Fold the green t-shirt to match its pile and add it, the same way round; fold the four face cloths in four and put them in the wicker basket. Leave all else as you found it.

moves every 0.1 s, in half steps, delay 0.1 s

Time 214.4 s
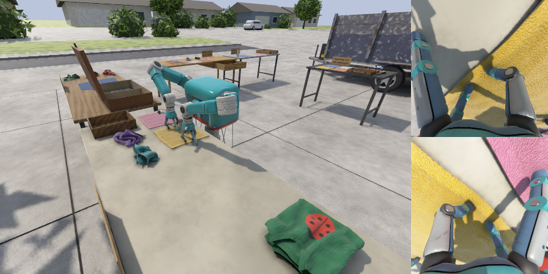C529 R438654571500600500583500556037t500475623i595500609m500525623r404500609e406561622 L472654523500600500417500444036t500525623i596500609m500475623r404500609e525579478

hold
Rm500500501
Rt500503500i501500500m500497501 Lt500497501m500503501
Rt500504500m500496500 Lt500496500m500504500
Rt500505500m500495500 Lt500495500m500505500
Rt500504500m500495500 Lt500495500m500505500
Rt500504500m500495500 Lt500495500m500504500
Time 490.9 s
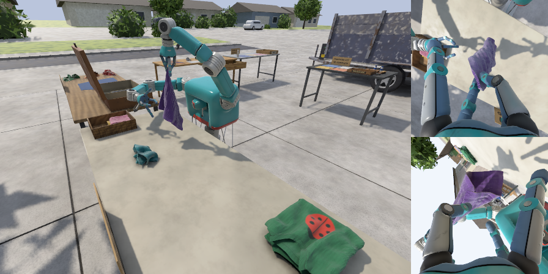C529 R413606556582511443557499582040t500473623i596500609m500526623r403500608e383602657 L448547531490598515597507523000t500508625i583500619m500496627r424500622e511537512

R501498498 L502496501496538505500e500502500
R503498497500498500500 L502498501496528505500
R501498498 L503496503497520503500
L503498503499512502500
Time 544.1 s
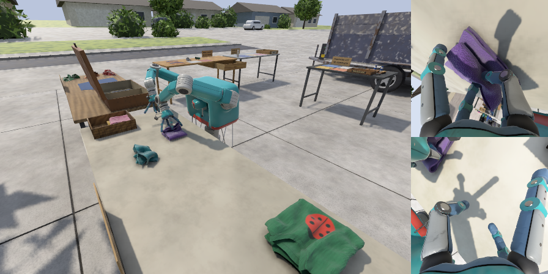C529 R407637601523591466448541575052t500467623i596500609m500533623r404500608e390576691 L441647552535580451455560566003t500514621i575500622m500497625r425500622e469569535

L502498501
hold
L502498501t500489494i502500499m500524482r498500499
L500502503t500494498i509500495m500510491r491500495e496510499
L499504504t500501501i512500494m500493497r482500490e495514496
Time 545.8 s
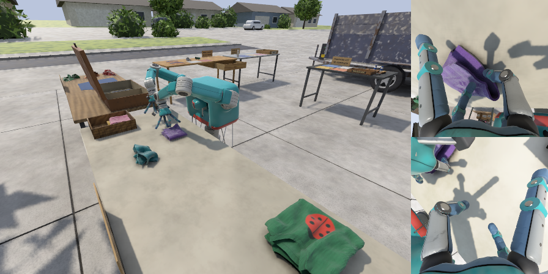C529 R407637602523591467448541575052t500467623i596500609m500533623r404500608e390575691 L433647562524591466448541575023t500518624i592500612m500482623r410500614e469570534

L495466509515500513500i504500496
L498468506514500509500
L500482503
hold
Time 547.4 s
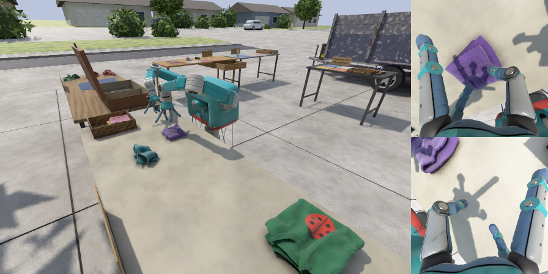C529 R407637601523591466448541575058t500464623i596500609m500536623r404500608e390576691 L437631552502600490437509577040t500527624i592500612m500474623r410500614e485561510

R503498500 L523482436514494514500
R504498498 L521486434511494515500e569502446
R504498495 L520488433510494513500e568504453
R506498492 L518488432509494511500e570510454
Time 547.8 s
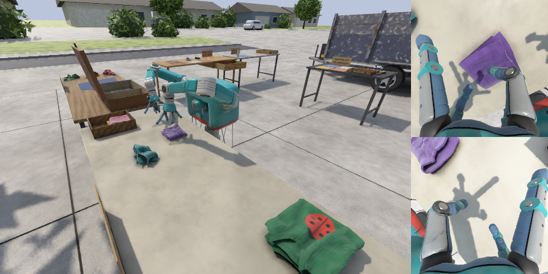C529 R408637601523591467448541575058t500464623i596500609m500536623r404500608e390576690 L441627537491600500433494574040t500527624i592500612m500474623r410500614e501561496

R509500489 L519488427509494511500e570516457
R512500486 L516490425511494512500e571518463
R514502483 L516490425510494513500
R515502482 L513492425508494512500
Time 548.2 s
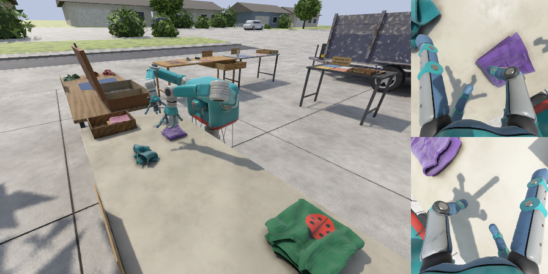C529 R409637598523591467448541575058t500464623i596500609m500536623r404500608e389576688 L444626521482598507431482570040t500527624i592500612m500474623r410500614e517564486

R517502480 L511492425509496511500
R517502480 L509492427511496512500
R516502477 L508494426510494513500
R516502477 L508496426510494513500
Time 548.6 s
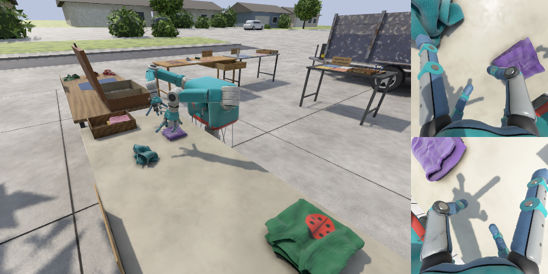C529 R413638594523591467448541575058t500464623i596500609m500536623r404500608e387576682 L446624505473595514430471566040t500527624i592500612m500474623r410500614e530569481

R515502479e497494469 L505496429510494513500
R517502480 L504496427510494513500
R518502479 L501500428511492515500
R518504479 L499504426514490517500
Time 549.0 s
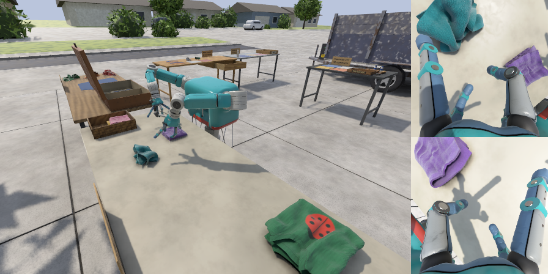C529 R416639589523591467448541575058t500464623i596500609m500536623r404500608e386575676 L447624489463591520431459560040t500527624i592500612m500474623r410500614e538573479

R515502479 L498508422517490520500
R515500479 L498512422517492520500e511524493
R518502479 L493516424515490520500
R518502479 L488520424515490520500
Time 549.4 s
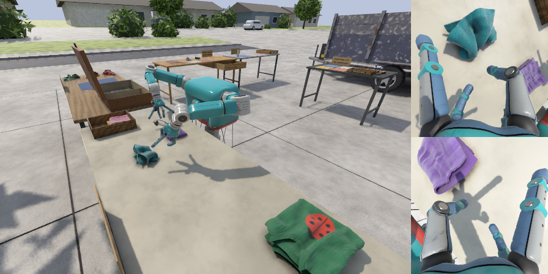C529 R419640584523591467448541575058t500464623i596500609m500536623r404500608e386575670 L445626472449581527434442549040t500527624i592500612m500474623r410500614e542579477

R516502477 L483526431517490520500
R516502477 L478528439517490520500
R517502480 L472526453513492519500
R515502482 L469526466511492517500
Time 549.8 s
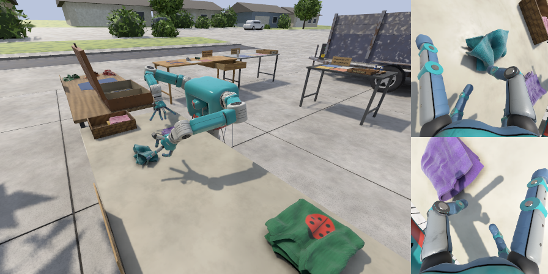C529 R423642579523591467448541575058t500464623i596500609m500536623r404500608e386576663 L441632457436569533441428536040t500527624i592500612m500474623r410500614e539588475

R514502483 L468528479511492515500
R512500486 L472528487511494512500
R509498489 L475522492508496509500
R508498491 L478518498506496508500
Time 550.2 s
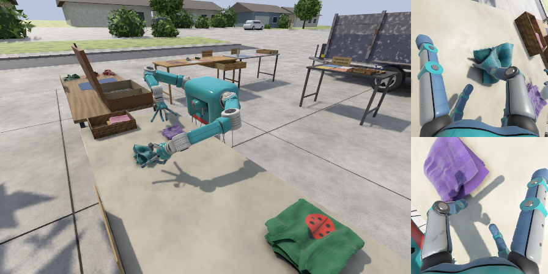C529 R425642575523591467448541575058t500464623i596500609m500536623r404500608e386576658 L434639452427559535447419527040t500527624i592500612m500474623r410500614e532597475

R507500495 L484512500
R504498498 L493506499500498503500
hold
L500498503
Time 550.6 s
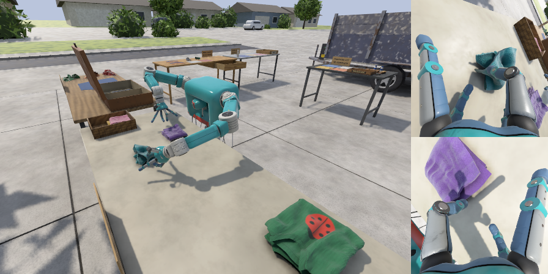C529 R426642574523591466448541575058t500464623i596500609m500536623r404500608e386576656 L430641452425556535449417524040t500527624i592500612m500474623r410500614e529601475

hold
hold
R505498494502502501500t500496500m500504500
R512498486503502503500t500495500m500505500
R521498476506500505500 L503496500502500501500
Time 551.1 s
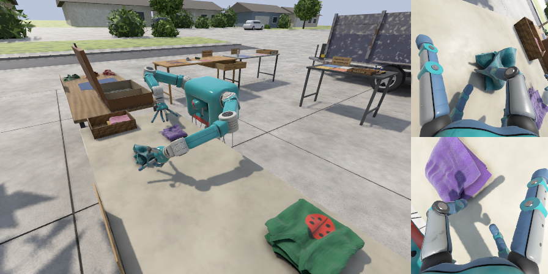C529 R427642573522592467448540576061t500463623i596500609m500537623r404500608e386576655 L430641452425556535449417524040t500527624i592500612m500474623r410500614e529601475

R527500468508500506500
R531500463510500506500e523486433
R530502465512500507500e527482434
R525504467511500509500e526492438
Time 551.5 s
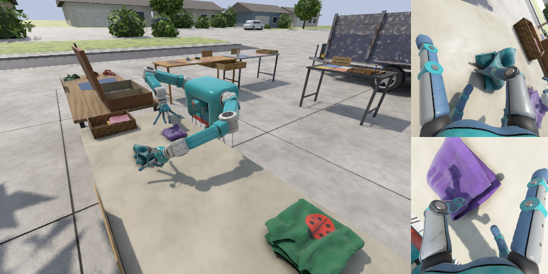C529 R432643566518595474447532578067t500460623i596500609m500540623r404500608e389574644 L430641452425555535450417524040t500527624i592500612m500474623r410500614e529601475

R524506471511500509500e526494444
R521508476510500506500
R517514480510500506500
R513524485509500508500
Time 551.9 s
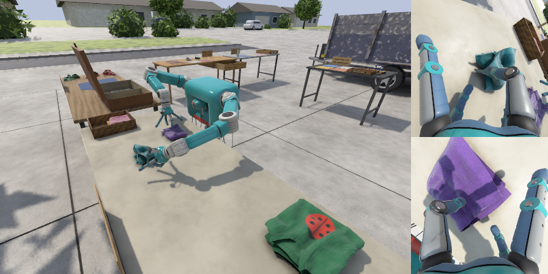C529 R436646559513597482445522581067t500460623i596500609m500540623r404500608e395572631 L430641452425555535450417524040t500527624i592500612m500474623r410500614e529601475

R509530489508500506500
R506524492505500504500
R503516497
R503506500502500501500
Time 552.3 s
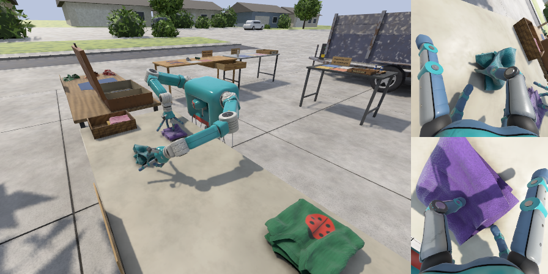C529 R438651557509599487444516582067t500460623i596500609m500540623r404500608e399574624 L430641452425555535450417524040t500527624i592500612m500474623r410500614e529601475

hold
hold
hold
R502500501
R502504501
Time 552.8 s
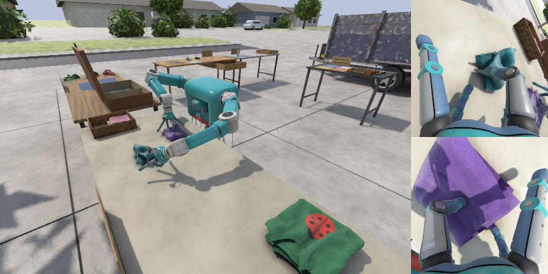C529 R438652557509599487444515582067t500460623i596500609m500540623r404500608e399575623 L430641452425555535450417524040t500527624i592500612m500474623r410500614e529601475

R502506501
R502506501
hold
hold
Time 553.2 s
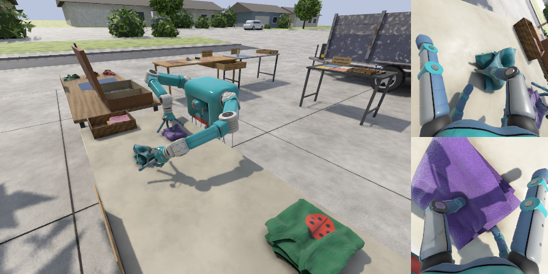C529 R438654557509599487444515582067t500460623i596500609m500540623r404500608e399576623 L430641452425555535450417524040t500527624i592500612m500474623r410500614e529601475

R502502501
R502504501
hold
Rt500500501
Rm500501501
hold
Rt500504500m500497501
Rt500506500m500496501
Rm500495500
Rt500506499m500495500
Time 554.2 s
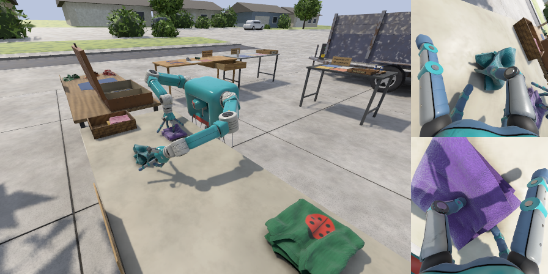C529 R438654557508599488444515582065t500461624i596500609m500539623r404500608e399576622 L430641452425555535450417524040t500527624i592500612m500474623r410500614e529601475

Rt500506499m500495500
Rt500506499m500495500
Rt500505500
Rt500505500m500496500
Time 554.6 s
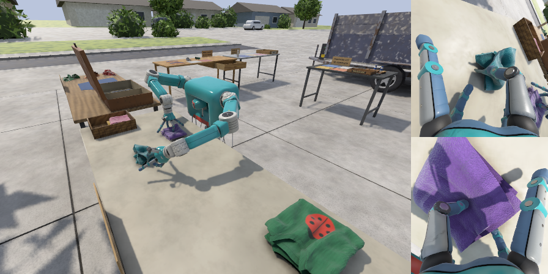C529 R438654557509599487444515582054t500466623i596500609m500534623r404500608e399576622 L430641452425555535450417524040t500527624i592500612m500474623r410500614e529601475

Rt500505500m500496500
Rt500505500m500496500
Rt500505500m500496500
Rt500506500m500496501
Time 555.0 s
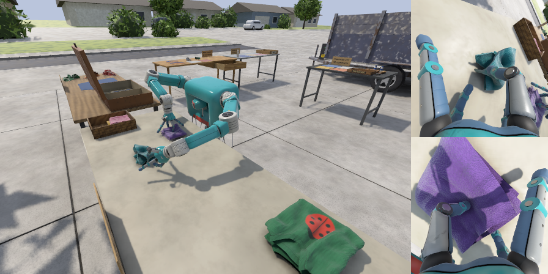C529 R438654557509599487444516582046t500470623i596500609m500529623r404500608e399576623 L430641452425555535450417524040t500527624i592500612m500474623r410500614e529601475

Rt500506500m500496501
Rt500506499m500495500
Rt500500499m500494499
Rm500494499
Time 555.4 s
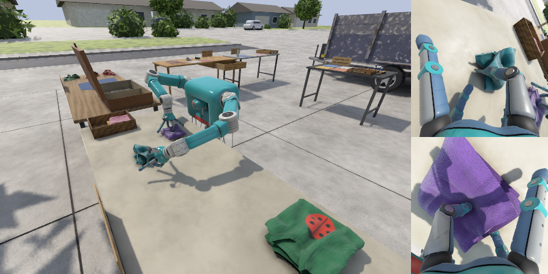C529 R438654557509599487444516582038t500474624i596500609m500525624r404500608e399576623 L430641452425555535450417524040t500527624i592500612m500474623r410500614e529601475

Rm500494500
Rm500495500
Rt500499500m500495500
Rm500494500
